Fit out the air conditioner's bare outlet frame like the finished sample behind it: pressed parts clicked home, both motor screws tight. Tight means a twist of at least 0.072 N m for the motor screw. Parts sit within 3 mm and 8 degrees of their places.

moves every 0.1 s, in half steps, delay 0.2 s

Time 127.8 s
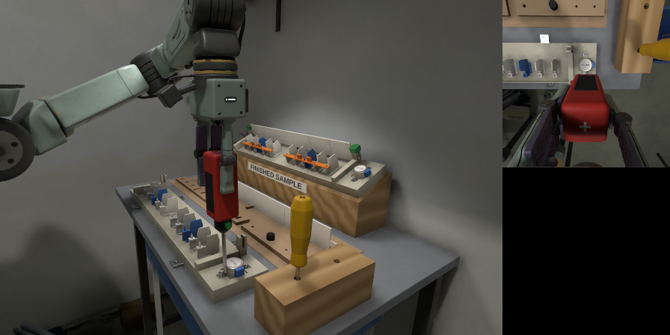C516 R486540362501600500555499417041e441497438

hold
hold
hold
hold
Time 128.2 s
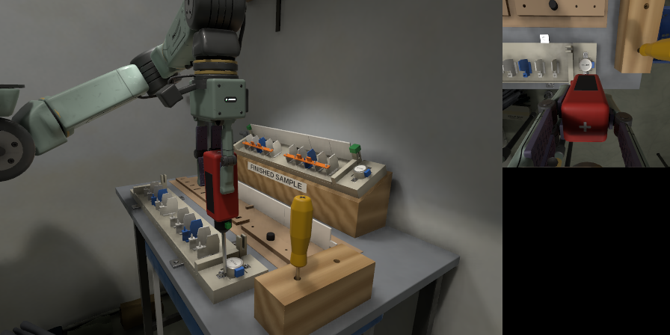C516 R486540362501600500555499417041e441497438

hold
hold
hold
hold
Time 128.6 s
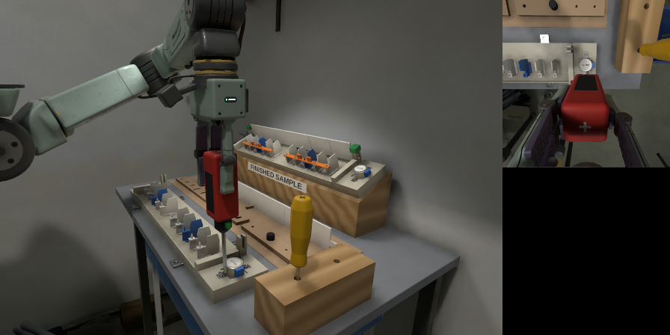C516 R486540362501600500555499417041e441497438

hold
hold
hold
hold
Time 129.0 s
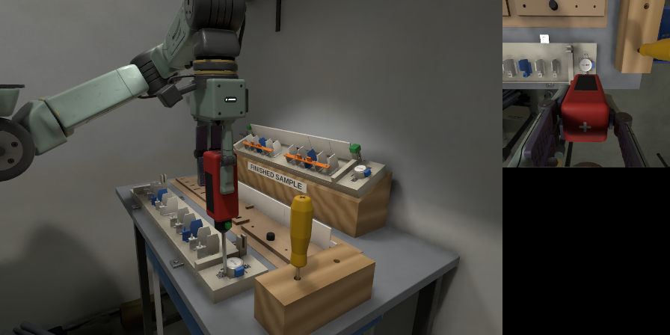C516 R486540362501600500555499417041e441497438

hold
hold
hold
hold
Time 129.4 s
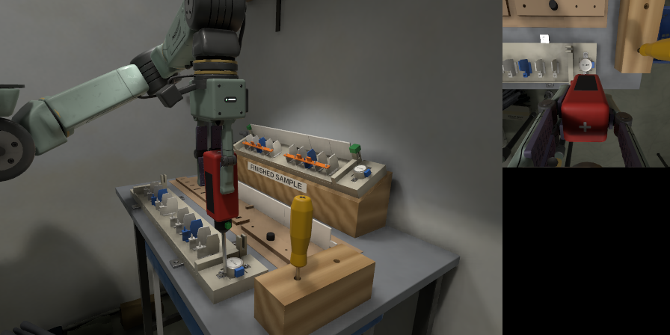C516 R486540362501600500555499417041e441497438

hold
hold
R501502502
R501490502
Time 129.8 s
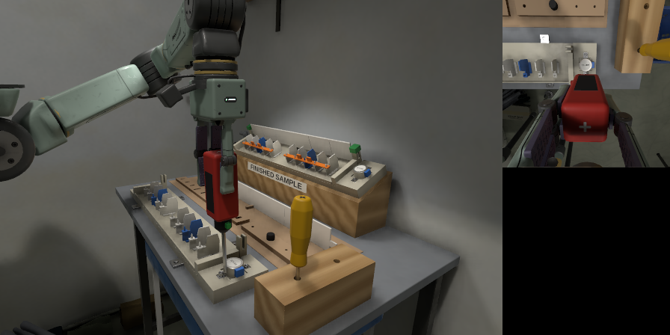C516 R486540362501600500555499417041e441497438

R501478502
R498468501
R497476499
hold
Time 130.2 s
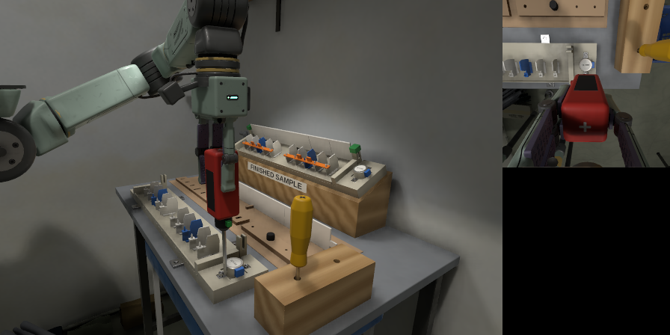C516 R487537362499600500556500417041e441496438

hold
hold
R495502498
R490508499
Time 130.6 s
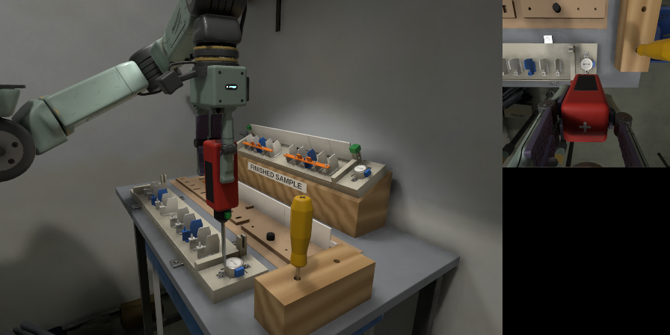C516 R486536362500600501555501417041e441495437

R492512498
R497514499
R500514500
R500514500
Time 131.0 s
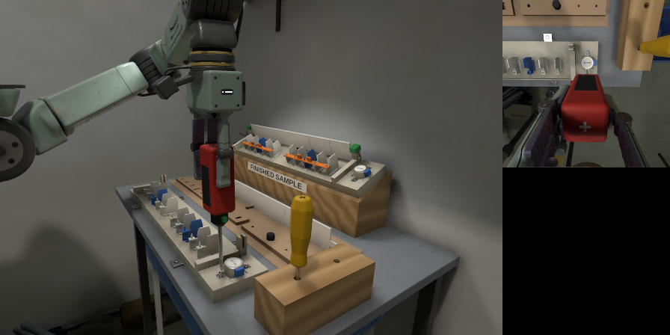C516 R485539362500600501555501417041e441496438

R500516500
R501518502
R501520502
R503522501
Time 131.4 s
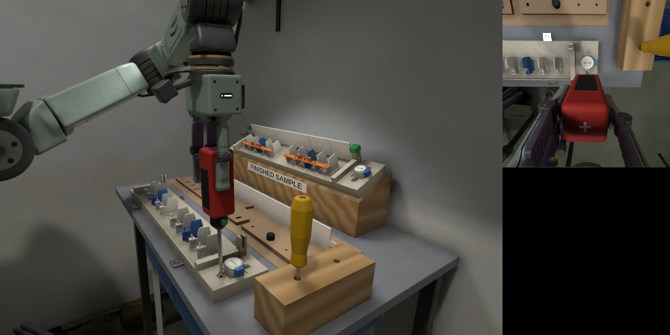C516 R485539362500600501556500417041e441496438

hold
hold
hold
R501522502
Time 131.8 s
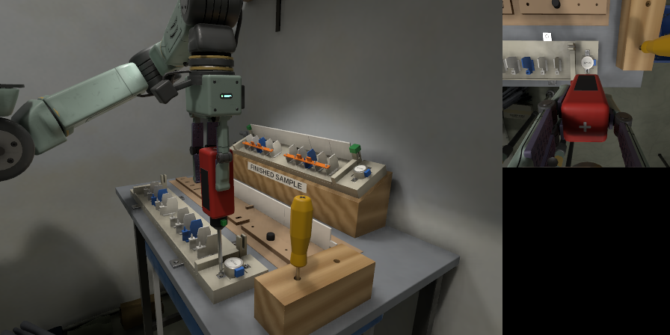C516 R485539362500600501556501417041e441496438

hold
R503522501
R503522501
hold
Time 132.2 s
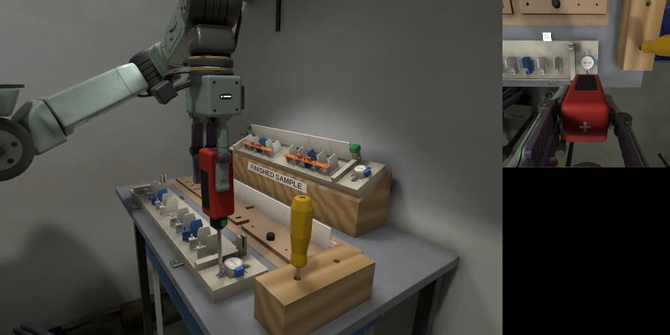C516 R485539362500600501556500417041e441497438

hold
hold
hold
hold
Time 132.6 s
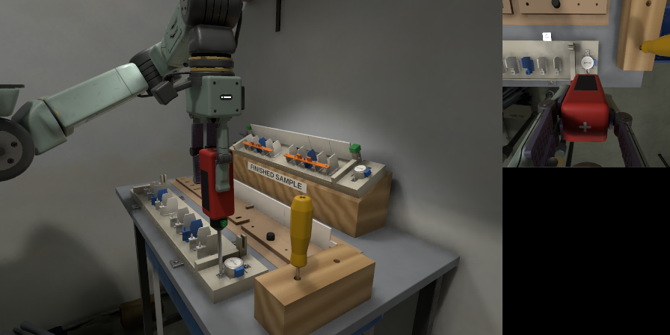C516 R485540362500600501556501417041e441497438

hold
hold
hold
hold
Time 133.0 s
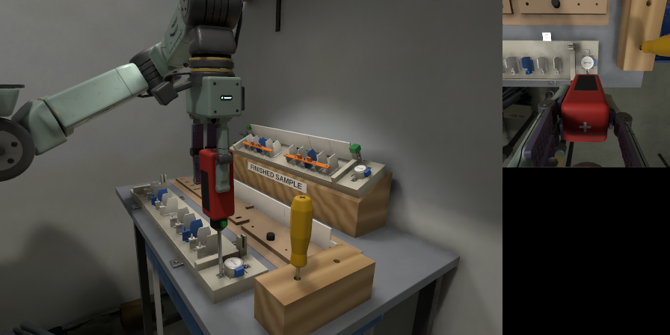C516 R485540362500600501556501417041e441497438

hold
hold
hold
hold
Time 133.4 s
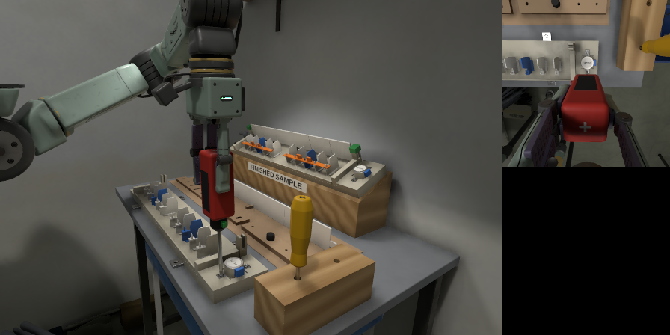C516 R485540362500600501556501417041e441497438

hold
R503516501500502500500
hold
hold
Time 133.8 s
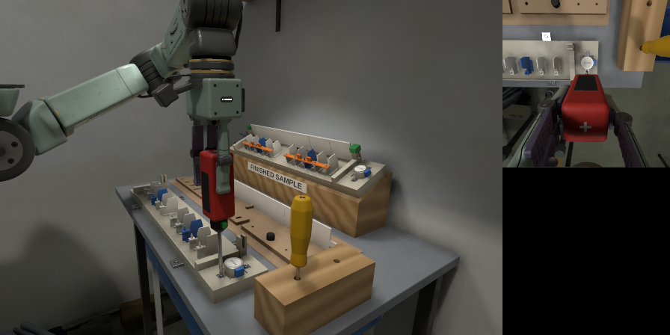C516 R485540362500600500556500417041e441497438

hold
hold
R500514500
hold
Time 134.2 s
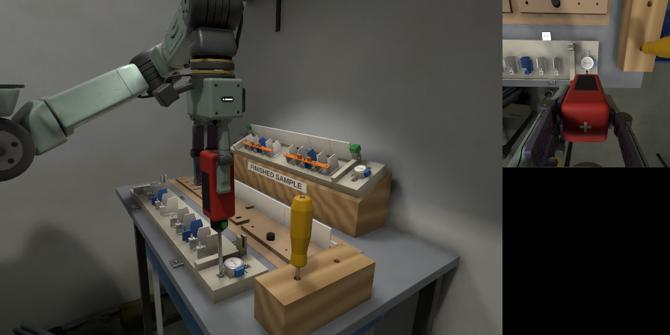C516 R485540362500600500557500418041e441497438

hold
R500500500
R502482499
R513446499
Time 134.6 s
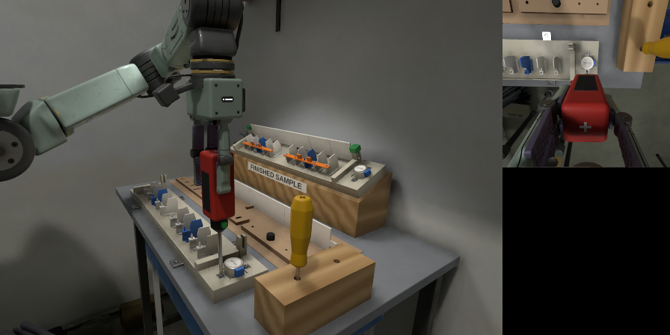C516 R485540362500600500557500418041e441497438

R528410496e505456468
R555386492
R581422489
R609460490501500502500
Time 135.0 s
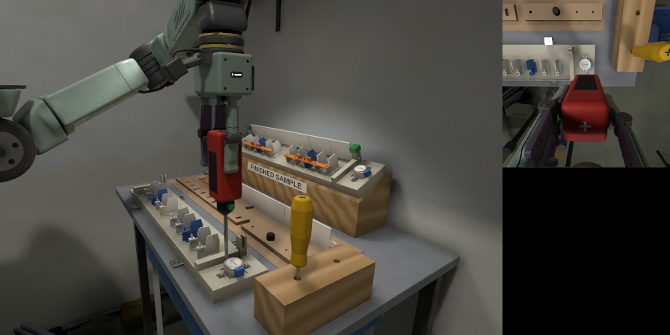C516 R493525361500600501555501416041e442491433

R613480490
R618490489500500500500
R618500489
R613516490
